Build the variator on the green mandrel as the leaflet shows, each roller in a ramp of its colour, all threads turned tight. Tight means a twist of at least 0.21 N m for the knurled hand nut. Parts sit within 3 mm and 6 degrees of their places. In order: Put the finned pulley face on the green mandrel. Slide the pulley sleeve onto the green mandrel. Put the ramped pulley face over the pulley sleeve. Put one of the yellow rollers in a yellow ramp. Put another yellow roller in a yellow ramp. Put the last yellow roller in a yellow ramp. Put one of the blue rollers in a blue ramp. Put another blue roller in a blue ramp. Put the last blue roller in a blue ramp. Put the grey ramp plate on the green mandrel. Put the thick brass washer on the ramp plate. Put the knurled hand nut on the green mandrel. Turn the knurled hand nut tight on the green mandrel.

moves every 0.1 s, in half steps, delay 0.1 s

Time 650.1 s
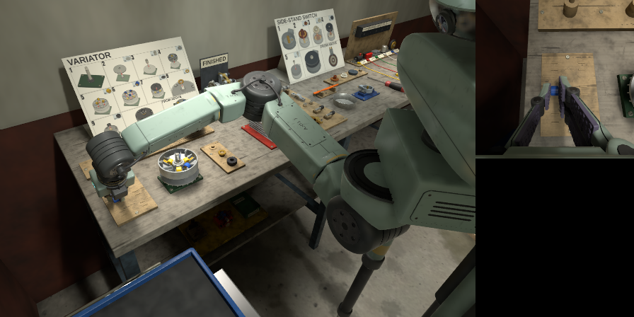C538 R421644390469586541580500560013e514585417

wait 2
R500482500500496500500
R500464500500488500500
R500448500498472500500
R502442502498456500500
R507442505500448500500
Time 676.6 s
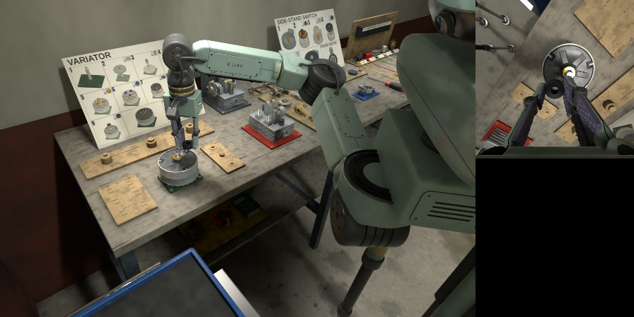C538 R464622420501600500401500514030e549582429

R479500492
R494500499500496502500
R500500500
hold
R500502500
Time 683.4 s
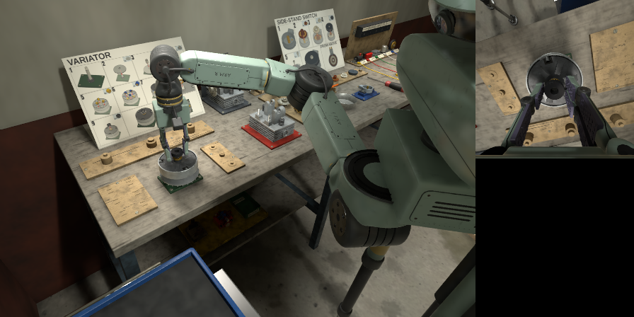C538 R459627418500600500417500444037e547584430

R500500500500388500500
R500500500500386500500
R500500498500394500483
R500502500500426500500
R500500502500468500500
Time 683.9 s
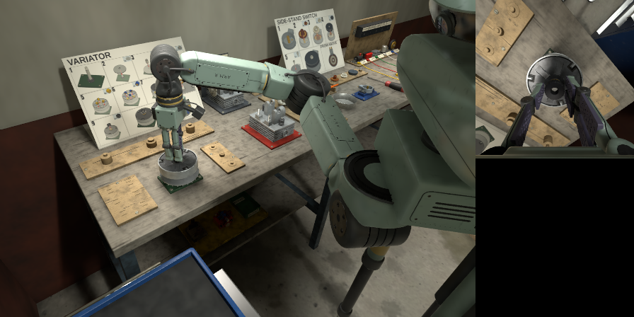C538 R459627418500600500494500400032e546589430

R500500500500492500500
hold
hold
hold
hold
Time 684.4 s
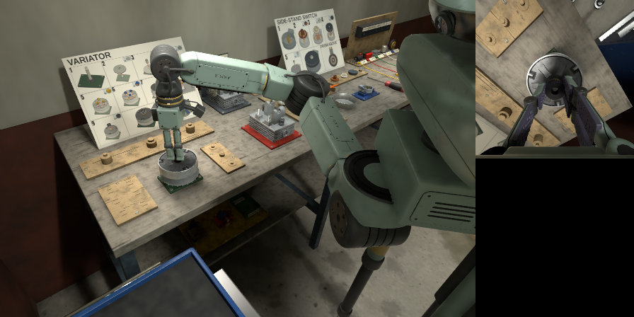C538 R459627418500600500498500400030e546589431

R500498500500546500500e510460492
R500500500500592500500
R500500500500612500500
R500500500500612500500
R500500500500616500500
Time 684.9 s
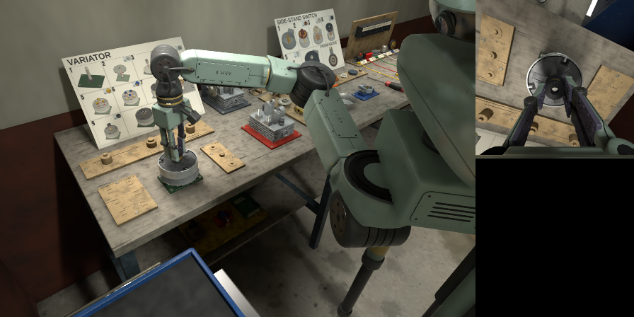C538 R459627418500600500432500427030e548581429

R500500500500614500500
R500500500500612500500
R500500500500614500500
R498500500500614500500e499482494
R498500500500614500500e499488496
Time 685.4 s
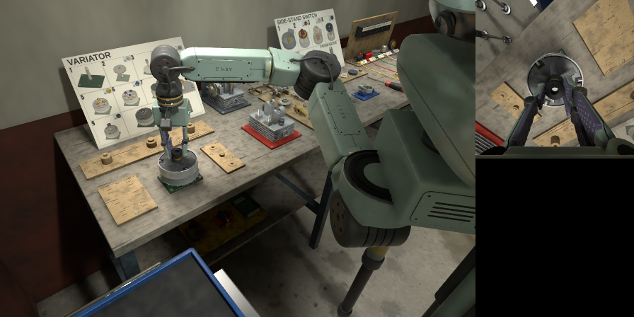C538 R460627418500600500402500522030e549575427

R498498500500612500500e497508504
R498498500500614500500
R498498500500614500500e498496498
R498498500500614500500e498506502
R498498500500614500500
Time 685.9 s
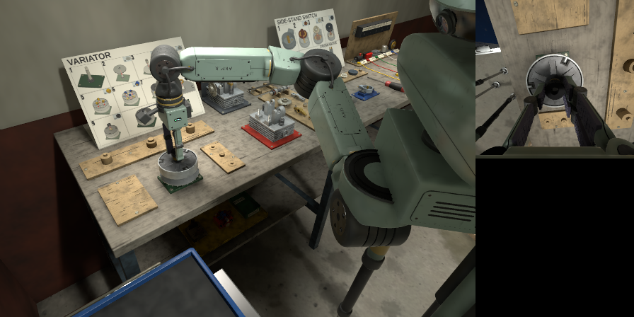C538 R460627418500600500468500595030e549575427

R498498500500614500500e498504502
R498498502500616500500
R498498502500614500500e500496498
R500498502500614500500e500504502
R500498502500614500500
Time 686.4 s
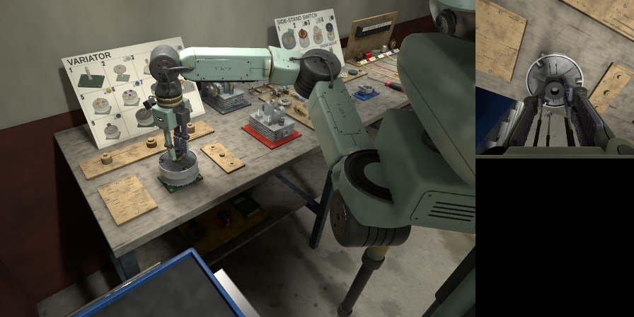C538 R459628418500600500565500576030e549575427

R500498500500614500500e500506502
R500498500500614500500e498506502
R500498502500614500500e500496498
R500498502500614500500e500498500
R500498502500616500500
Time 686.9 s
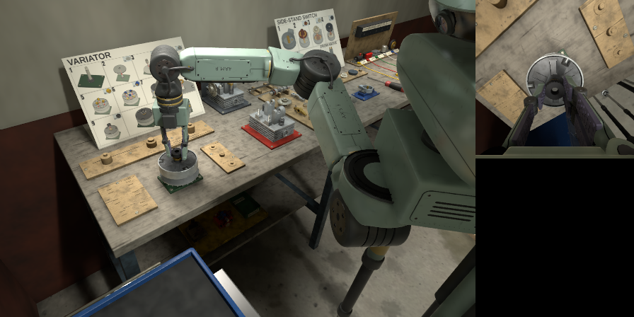C538 R459628418500600499598500482030e549575427

R500498500500612500500e500500500
R500498500500614500500e502502500
R500498500500608500510
R500498500500572500507
R500498500500532500500
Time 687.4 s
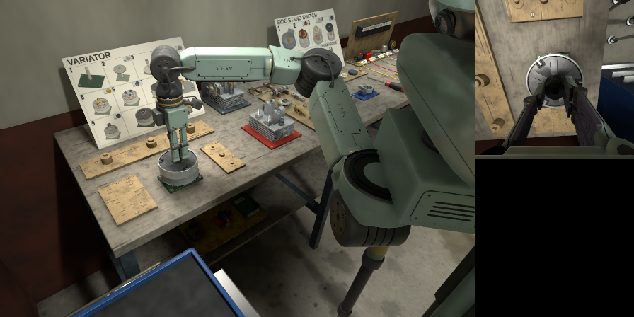C538 R459627418500600500546500411036e549573426

hold
hold
hold
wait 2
R500500500500454500500
R500500500500408500500e493534513
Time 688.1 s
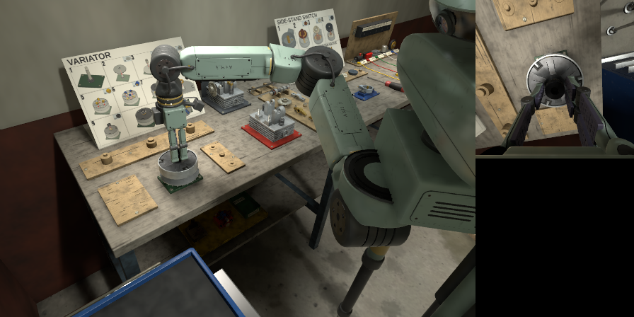C538 R459627418500600500545500411037e549573426

R500500500500388500500
R500502500500388500500
R500500500502388500500
R500500500502388500500
R500500500500386500500
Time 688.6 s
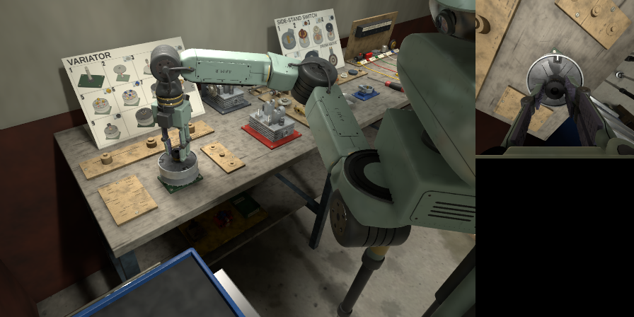C538 R459627418500600500600500490037e548581429

R500500500500386500500
R500500500500386500500
R500500500500384500500e498500500
R500502500500386500500
R500500500500388500500
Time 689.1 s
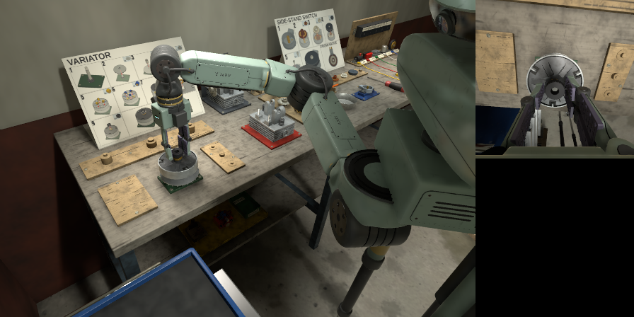C538 R459627418500600500559500581037e547585430

R500500500500386500500e500494498
R500500500500386500500
R500498500500384500500e500500500
R500500500500386500500e502492498
R500500502500386500500
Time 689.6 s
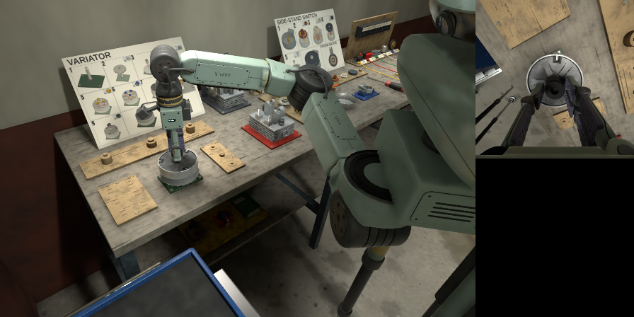C538 R459627418500600500460500592037e547584430

R500500500500386500500e500506502
R498502500500386500500e500498500
R500500500500388500500e500492498
R502500500500388500500
R500500500500386500500e500508502
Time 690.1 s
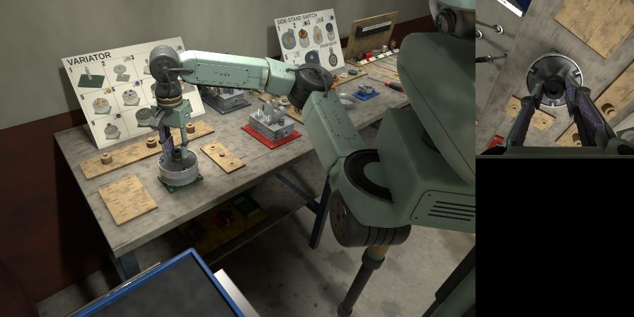C538 R459627418500600500401500513037e547585430

R500500500500386500500e500492498
R500498500500384500500
R500500500500384500500
R498502500500386500500e500500500
R500500500500386500500e505486497
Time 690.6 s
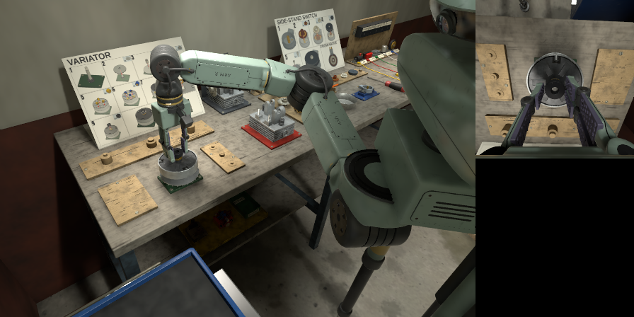C538 R459628418500600500438500422037e547586430

R502498500500392500483
R500500500500428500500
R498502500500468500500
hold
hold
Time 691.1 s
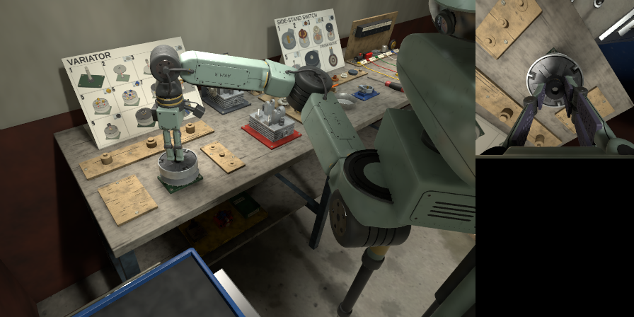C538 R459628418500600500498500400030e547586430

R500500500500500500500
hold
hold
hold
R500500500500546500500
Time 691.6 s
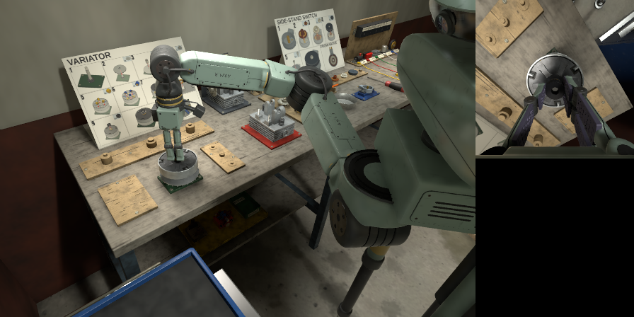C538 R459628418500600500498500400030e547586430

R500500500500592500500
R500500500500614500500
R500500500500614500500
R500500500500612500500e506468491
R500500500500614500500
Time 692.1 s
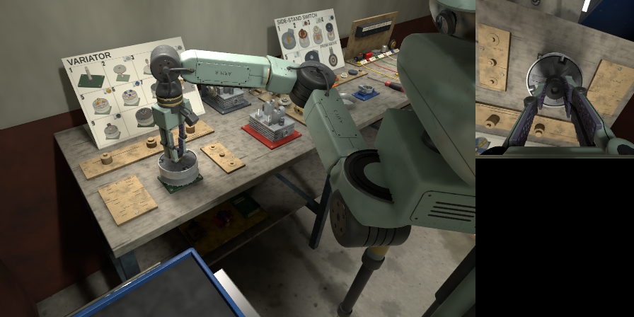C538 R460628418500600500424500434030e548580428

R498500500500614500500
R498500500500616500500
R498500500500616500500e501490496
R498500500500614500500e498496498
R498500500500614500500e498494498
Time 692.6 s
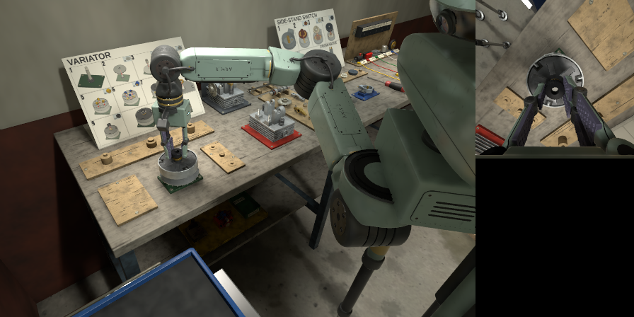C538 R460628418500600500405500532030e549575427

R498500500500614500500e498504502
R498500500500612500500
R498500502500612500500e498506502
R498500502500614500500e498504502
R498500502500612500500e498496498
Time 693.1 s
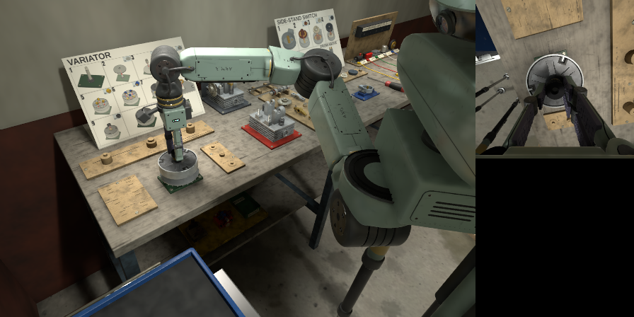C538 R460628418500600500478500598030e549575427

R498500502500616500500e498500500
R498500502500616500500
R500500502500614500500e499508504
R500500502500614500500e499508504
R500500502500614500500e500500500
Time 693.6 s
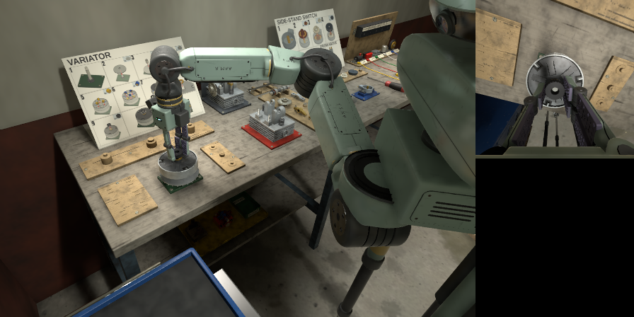C538 R459628418500600500573500568030e549575427

R500500502500614500500e500500500
R500500502500616500500
R500500502500614500500e500506502
R500500502500616500500e500506502
R500500500500614500500
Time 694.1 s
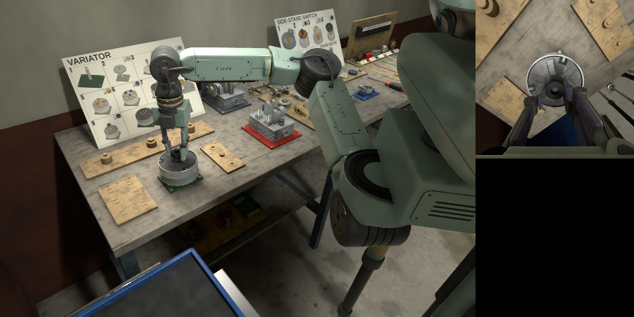C538 R459628418500600499596500472030e549576427

R500500500500616500500
R500500500500608500510
R500498500500572500507
R500498500500534500500
hold
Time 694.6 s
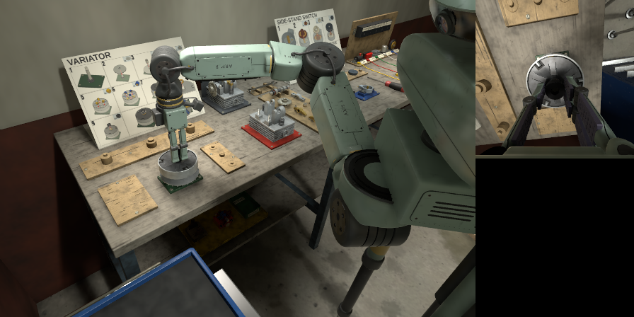C538 R459628418500600500543500410037e550569424

hold
hold
hold
R500500500500454500500
R500500500500408500500e495532513
R500500500500390500500
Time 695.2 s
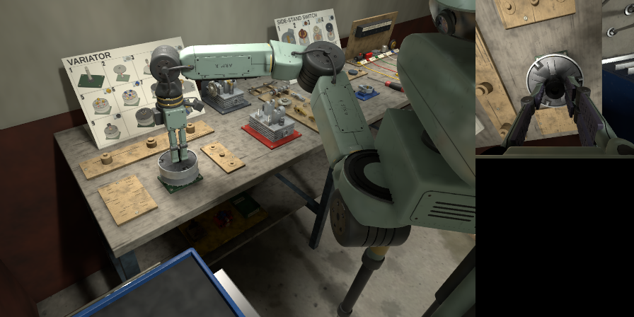C538 R459628418500600499560500420037e549572426

R500502500502388500500
R500500500502386500500
R500500500500388500500
R500500500500388500500
R500500500500386500500
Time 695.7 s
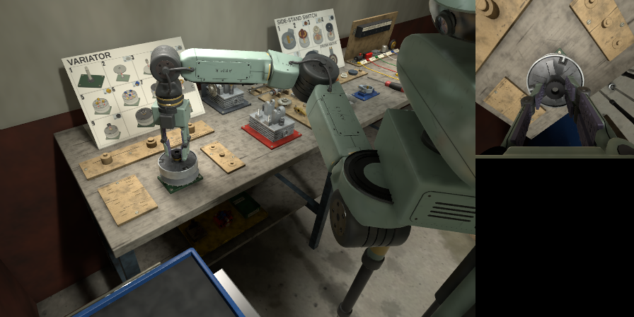C538 R459628418500600500600500509037e548580428

R500500500500384500500
R500500500500388500500
R500502500500388500500
R500500500500386500500e498500500
R500500500500386500500
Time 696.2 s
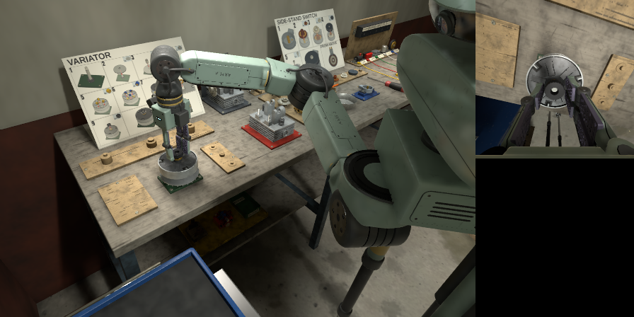C538 R459628418500600499543501590037e547585430

R500500500502386500500
R500502500500386500500e500498500
R500500500500388500500e500490498
R500498500500388500500
R500500500500384500500e500500500
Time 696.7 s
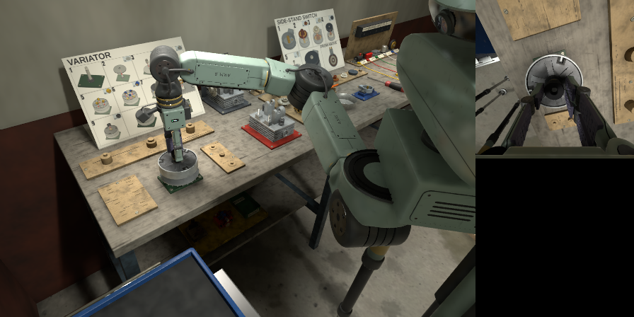C538 R459628418500600500444500583037e547585430

R500502500500386500500e500492498
R502500500500386500500
R500500500500386500500e500508502
R500500500500386500500e502492498
R500500500500386500500
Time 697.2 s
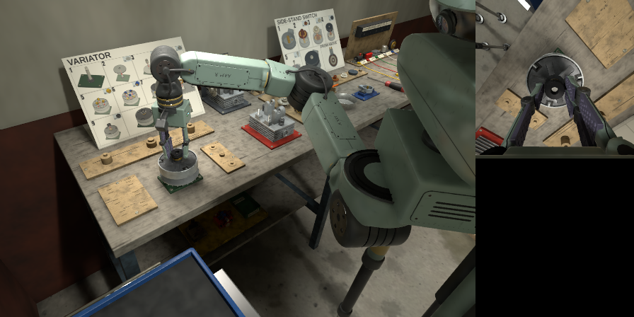C538 R459628418500600500400500495037e547585430

R500500500500386500500
R498500500500386500500e502494498
R500500500500388500500
R502498500500386500500e500502500
R500502500500394500483
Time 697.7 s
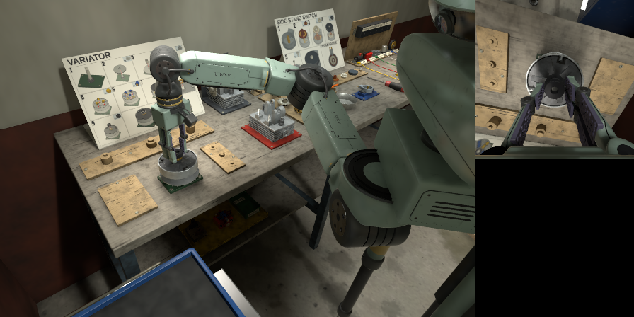C538 R460628418500600500453500412037e547586430

R498500500500426500500
R500500498500466500500
R500498500500490500500
hold
hold
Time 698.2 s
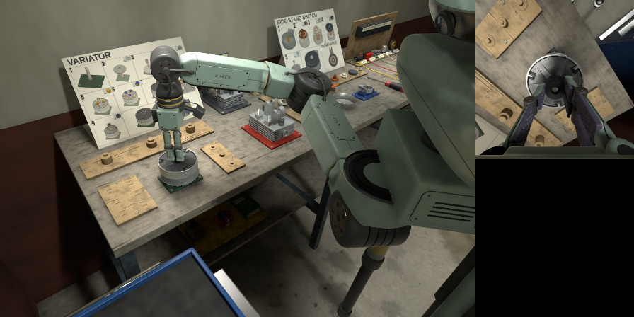C538 R459628418500600500497500400030e547587430

hold
hold
hold
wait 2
R500496500500546500500
R500496500500592500500
